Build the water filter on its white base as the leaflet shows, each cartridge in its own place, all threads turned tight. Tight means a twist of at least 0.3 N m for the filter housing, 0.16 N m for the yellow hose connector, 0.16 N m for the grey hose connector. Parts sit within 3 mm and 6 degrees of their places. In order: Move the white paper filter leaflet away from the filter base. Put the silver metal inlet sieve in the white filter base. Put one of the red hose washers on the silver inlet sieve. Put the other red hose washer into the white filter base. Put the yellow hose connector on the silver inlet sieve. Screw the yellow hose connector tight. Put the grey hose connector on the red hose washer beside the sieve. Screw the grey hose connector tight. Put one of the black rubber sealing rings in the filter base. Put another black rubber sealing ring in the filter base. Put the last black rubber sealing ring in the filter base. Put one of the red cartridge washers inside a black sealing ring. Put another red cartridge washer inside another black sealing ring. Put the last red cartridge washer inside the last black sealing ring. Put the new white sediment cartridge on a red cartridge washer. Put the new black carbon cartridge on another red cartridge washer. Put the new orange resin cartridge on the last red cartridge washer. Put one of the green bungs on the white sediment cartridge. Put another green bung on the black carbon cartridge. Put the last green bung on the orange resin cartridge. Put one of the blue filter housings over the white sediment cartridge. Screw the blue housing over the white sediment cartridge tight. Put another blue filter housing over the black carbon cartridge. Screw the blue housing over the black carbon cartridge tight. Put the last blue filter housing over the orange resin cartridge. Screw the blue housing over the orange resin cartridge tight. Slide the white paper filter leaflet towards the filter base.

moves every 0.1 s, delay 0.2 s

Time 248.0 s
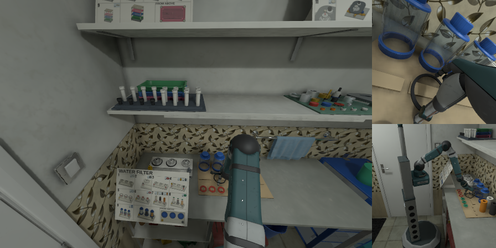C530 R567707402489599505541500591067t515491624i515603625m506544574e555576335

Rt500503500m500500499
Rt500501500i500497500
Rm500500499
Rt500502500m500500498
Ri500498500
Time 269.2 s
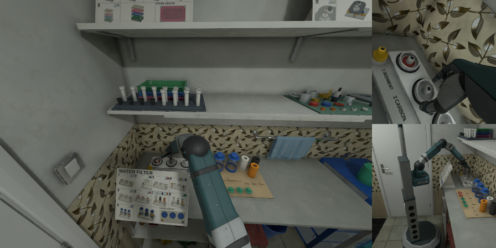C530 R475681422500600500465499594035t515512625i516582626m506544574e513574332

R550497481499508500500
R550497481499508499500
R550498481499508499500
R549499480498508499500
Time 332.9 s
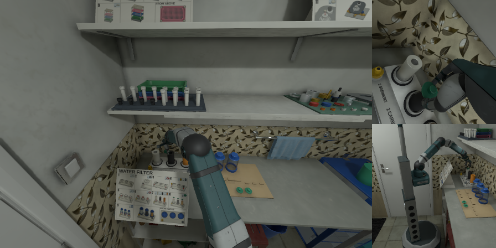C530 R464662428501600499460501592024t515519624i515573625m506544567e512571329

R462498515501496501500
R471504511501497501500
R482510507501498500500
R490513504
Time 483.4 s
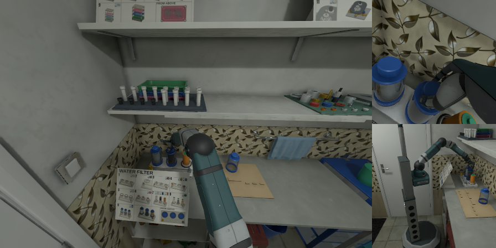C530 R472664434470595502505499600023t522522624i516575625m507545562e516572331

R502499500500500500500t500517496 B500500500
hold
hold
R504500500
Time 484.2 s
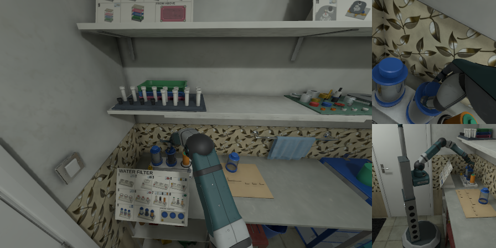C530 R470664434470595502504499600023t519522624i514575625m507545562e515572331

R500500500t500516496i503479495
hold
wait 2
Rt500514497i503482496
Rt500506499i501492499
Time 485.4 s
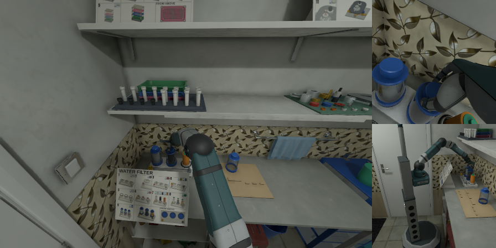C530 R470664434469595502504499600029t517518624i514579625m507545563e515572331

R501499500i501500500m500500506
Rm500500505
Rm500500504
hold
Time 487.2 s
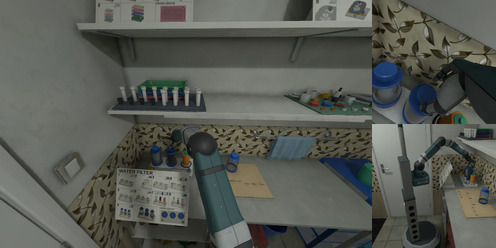C530 R474657434470595502506500600038t515511624i515583625m507544574e517569329

R548494496500504498500
R552496496500505497500
R553498497500504496500
R554499496500504495500
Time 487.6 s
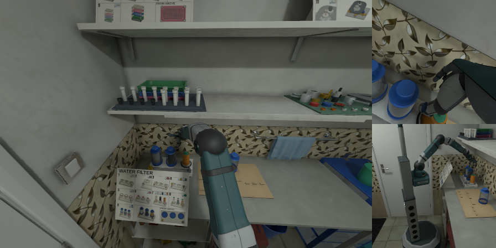C530 R490652433472596504512500599040t515509624i515584625m507544574e523563325

R555500496499503495500
R554500496499503495500
R554501497499503495500
R554502497499503495500
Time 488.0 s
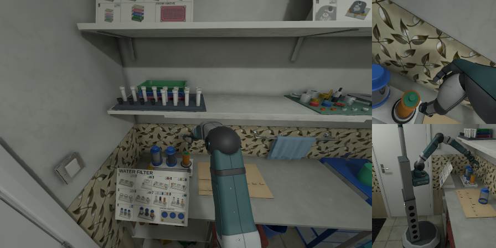C530 R513652431478597505517499598040t515509624i515584625m507544574e531560322

R555501496499503495500
R555501496499503494500
R554501496499502494500
R555501497499503495500
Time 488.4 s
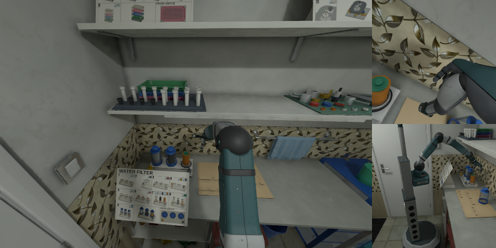C530 R536652430486599505522498598040t515509624i515584625m507544574e539558321

R555501497499504495500
R555502497499504496500
R555502497498504496500
R555502497498504496500
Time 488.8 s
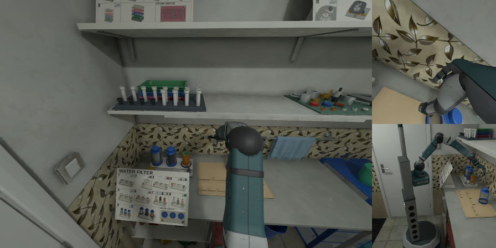C530 R559653428493600504526498597040t515509624i515584625m507544574e546559321

R553503497499504497500
R549504498499505498500
R541507498499504499500
R531511498499503499500
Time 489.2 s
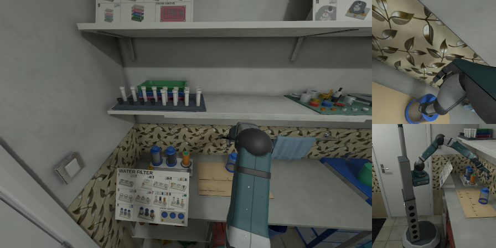C530 R582654427498600502532499595040t515509624i515584625m507544574e554562323

R519514499
R510514500500501500500
R504509499
hold
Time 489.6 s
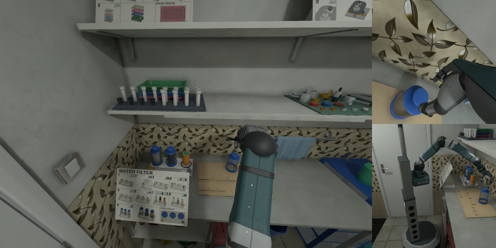C530 R595657427500600500537500593040t515509624i515584625m507544574e560566325

hold
hold
hold
hold
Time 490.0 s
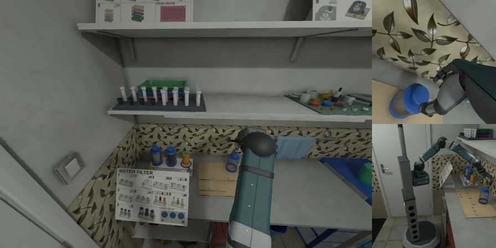C530 R597661427500600500537500593040t515509624i515584625m507544574e560567326

R501500500500500500500
hold
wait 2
R500511500
R501522501
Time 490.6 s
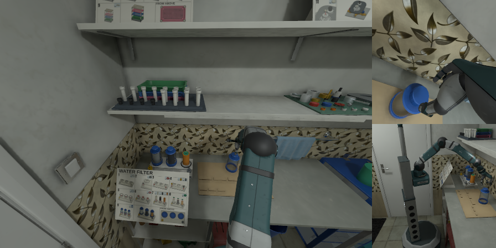C530 R597661427500600500537500593040t515509624i515584625m507544574e561567326

R501525501
R501522501
R500516500
R500511500
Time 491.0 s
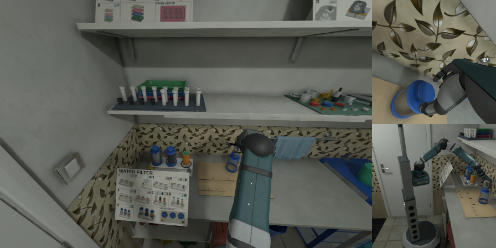C530 R597669427500600500537500593040t515509624i515584625m507544574e562570328

R500505500
hold
hold
Rt500505500i500494500
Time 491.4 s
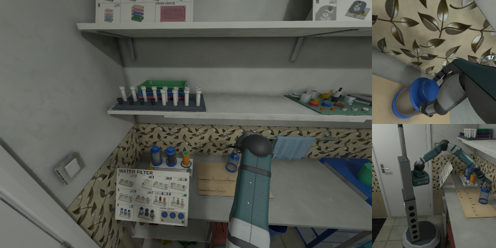C530 R597673427500600500537500593040t515509624i515584625m507544574e562573330

hold
Rt500505500i500495500
Rt500504500i500495500
Rt500503500i500495500
Rt500504500i500501500
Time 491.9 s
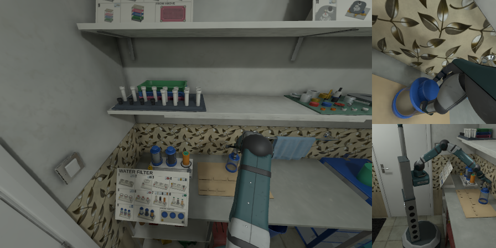C530 R597673427500600500537500593032t515514624i515578625m507544574e562573330

Ri500496500
Rt501511499i502488499m500500497
Rt501517497i502481496
Rt501519497i502481496m500500497
Rt501521496i502479495m500500497
Ri502480496m500500497
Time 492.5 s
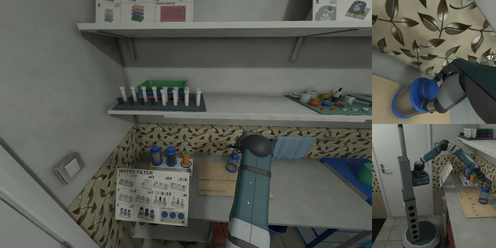C530 R597673427500600500537500593028t515516624i515575625m507544571e562573330

Rm500500497
Rm500500497
hold
R500495500t502520496m500500497
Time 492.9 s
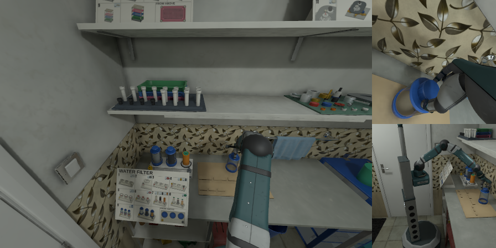C530 R597673427500600500537500593028t515517624i515575625m507544568e562573330

R500486500
R496478499
R489473498501498500500m500501498
R478473496502496499500
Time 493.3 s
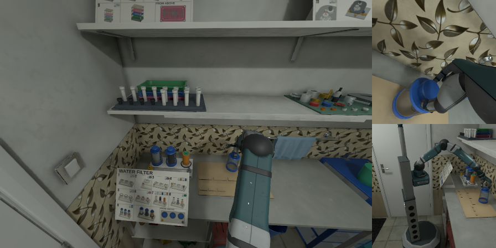C530 R597670427500600500537500593028t515517624i515575625m507544565e562571329

R467474494502495499500
R459475493503494499500
R455477492503493499500
R452479492503492499500
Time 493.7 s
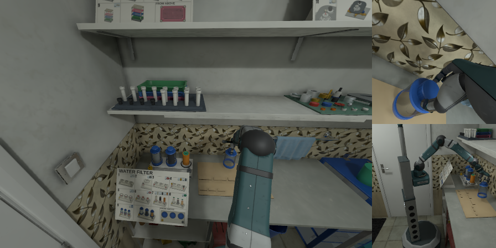C530 R586658425501600503532497595028t515517624i515575625m507545563e557564324

R451479492503492500500
R450480492504492500500
R450480492504492500500
R451481492504491500500
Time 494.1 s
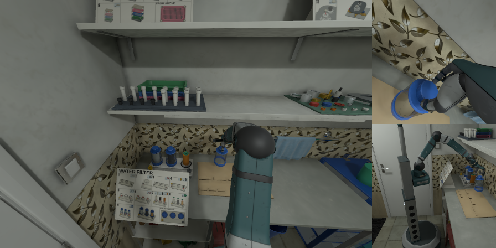C530 R566649422502600509520491597028t515517624i515575625m507545563e548555315

R450482492504491500500
R450482492504491500500
R450481493504491500500
R449482494504491500500
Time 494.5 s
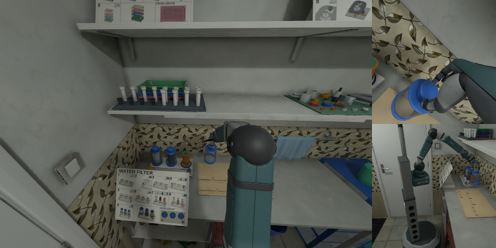C530 R545641418501599516507484598028t515517624i515575625m507545563e541549307

R449483494504490501500
R450486497504491501500
R451490499503491501500
R457496503502492501500
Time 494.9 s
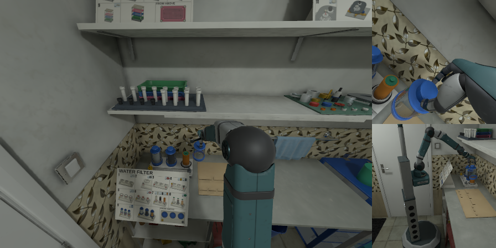C530 R524634416499598522493478597028t515517624i515575625m507545563e536546300

R465502509502494501500
R476505513502496501500
R486505514
R492503510
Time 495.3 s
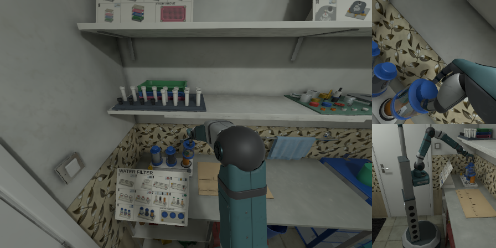C530 R508633418496597525484475595028t515517624i515575625m507545563e532547301

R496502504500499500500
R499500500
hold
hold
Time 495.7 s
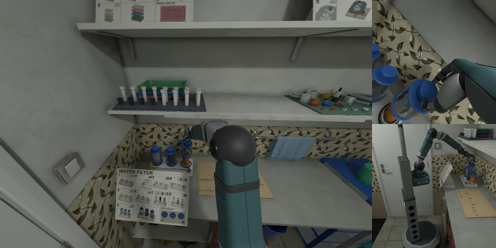C530 R505635422495597525482475595028t515517624i515575625m507545563e530549306

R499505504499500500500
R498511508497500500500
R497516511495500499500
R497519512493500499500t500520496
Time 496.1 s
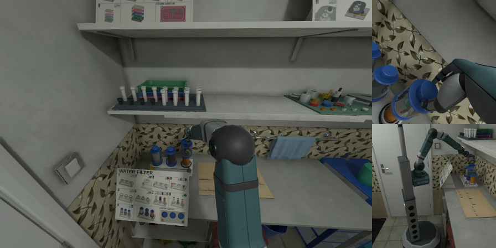C530 R505636423496597524482476595028t515517624i515575625m507545563e530549307

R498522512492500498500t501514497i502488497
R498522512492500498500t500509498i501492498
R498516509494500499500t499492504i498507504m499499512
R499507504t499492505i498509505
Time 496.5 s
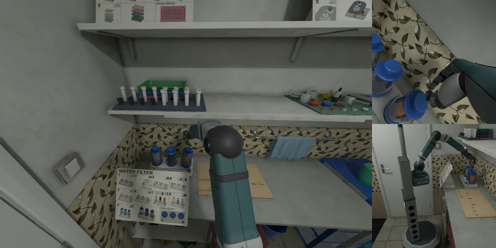C530 R504645428498599513482487597000t516538620i518553621m507545563e528555316

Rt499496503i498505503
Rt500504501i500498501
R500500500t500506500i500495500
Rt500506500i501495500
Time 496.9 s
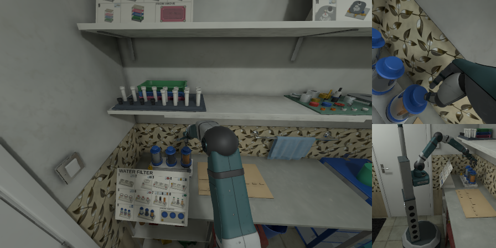C530 R503648429498600509482491598004t515533624i516560625m506544574e528558320

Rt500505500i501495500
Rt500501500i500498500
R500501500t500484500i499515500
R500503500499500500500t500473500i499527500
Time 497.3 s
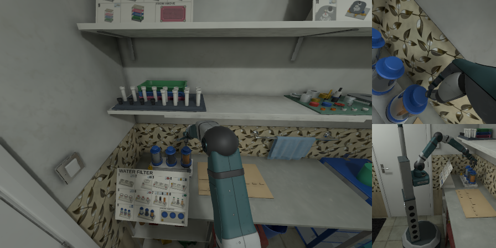C530 R503648429498600509482491598000t515540625i517554626m506544575e528558320

R500505501t499473500i499523500
R500504502499500500500t500483499i500517499
R501504502499500500500
R501504502498500500500i500504500
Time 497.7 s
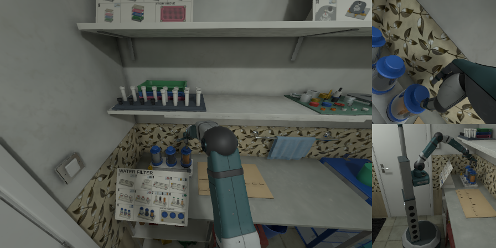C530 R503650429498600508482492598033t515513625i515579626m506544575e527559321

R500504502498500499500t500499500
R500505502498500499500
R500504502498500500500
R500504502498500500500
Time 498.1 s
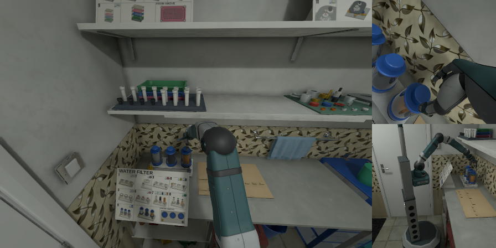C530 R503651430499600505482495598040t515509624i515585626m506544575e527560322

R500505502498500500500
R501505502498500500500
R501504502
R500504502499500500500
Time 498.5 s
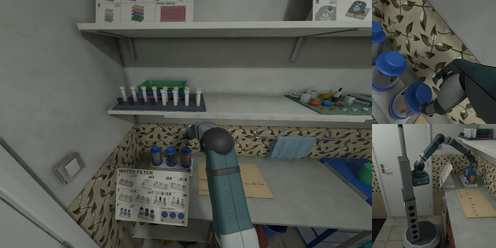C530 R503653431500600502482498598040t515509624i515585626m506544575e527562324

R500504501499500500500
R500505501499500500500
R500507500
R500510500
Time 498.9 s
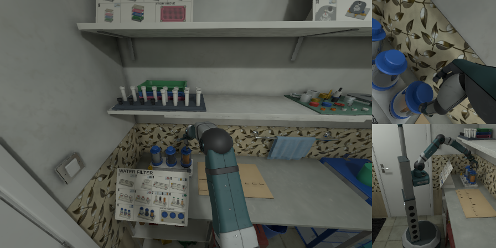C530 R503655432500600501482499598040t515509624i515585626m506544575e527563326

R500511500
R500511500
R500510500
R500507500
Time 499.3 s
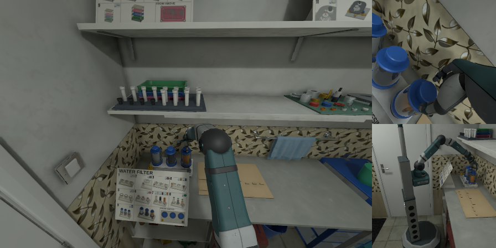C530 R503659432500600500482500598040t515509624i515585626m506544575e526565327

R500503500
hold
Rt500503500i500499500
Rt500505500i500496500
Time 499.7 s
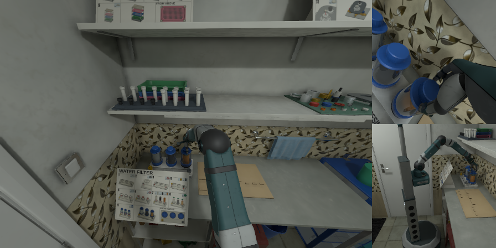C530 R503662432500600500482500598040t515509624i515585626m506544575e526566328

Rt500505500
Rt500504500i500496500
Rt500503500i500495500
Rt500503500i500495500
Rt500504500i500495500
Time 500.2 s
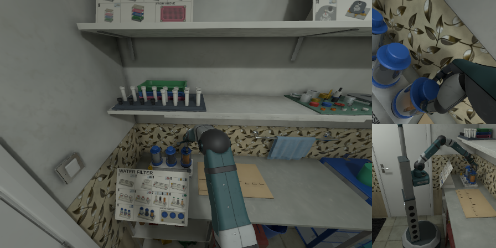C530 R503662432500600500482500598033t515514624i515580626m506544575e526566328

Ri500499500
Rt500504500i500494499m500500499
Rt501512498i501486497m501500497
Rt502519496i502479495
Rt501519496m500500497
Rt501520496i502479496m500500497
Rm500500497
Rm500500497
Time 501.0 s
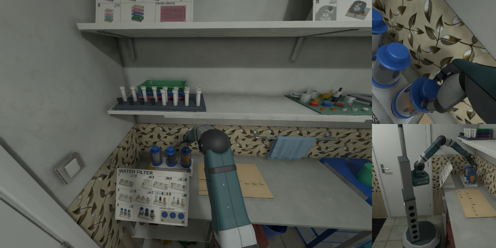C530 R503662432500600500482500598027t515517624i515576625m506544572e526566328

hold
R501498500m500500497
R501496500
R500494500m500500497
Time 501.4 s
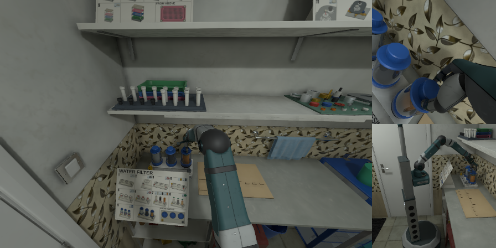C530 R503662432500600500482500598027t515517624i515576625m506544568e526566328

R500492499
R501499499m500501497
hold
hold
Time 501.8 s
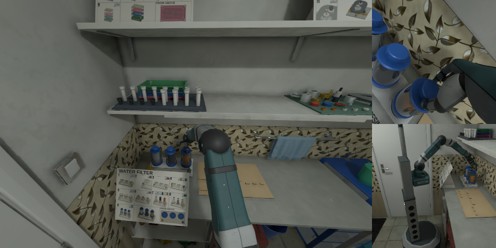C530 R503661432500600501482499598027t515517624i515575626m506544564e526566328

hold
R500500500
hold
Rt501508499i501492499
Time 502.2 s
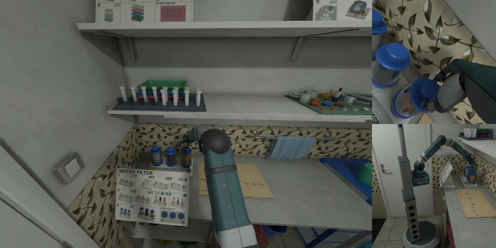C530 R504662432500600500482500598028t515517624i515575626m506545562e526566328

Rt500500499i501500500m500500502
Rt500495500i500505500
Rt495497500i504504500m500500503
Rt487500500i512500500
Rt481506500i519494500m500500502
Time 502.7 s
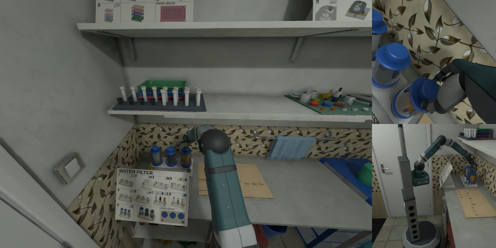C530 R503662432500600500482500598031t515515624i516578626m506545564e526566328

Rt481509499i517491500m500500502
Rt490510500i509491500
Rt499510500i500491499
Rt506511501i495489499m500500501
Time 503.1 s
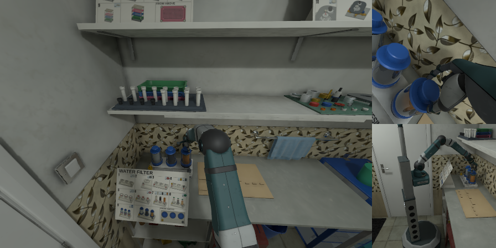C530 R503662432500600500482500598027t496518624i534574626m506545567e526566328

Rt507510500i494490498
Rt509506501i494492499
Rt510505500i493493498m500500501
Rt511504500i491494498
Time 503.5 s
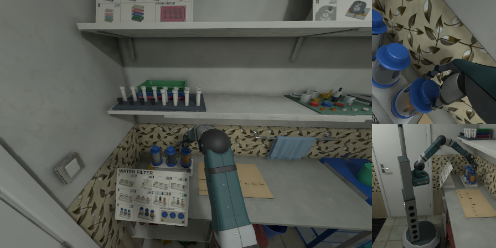C530 R503662432500600500482500598016t494525624i536568626m506545568e526566328

Rt512505500i490495498
Rt513505499i489495498
Rt514507499i489494498
Rt514508498i490492498
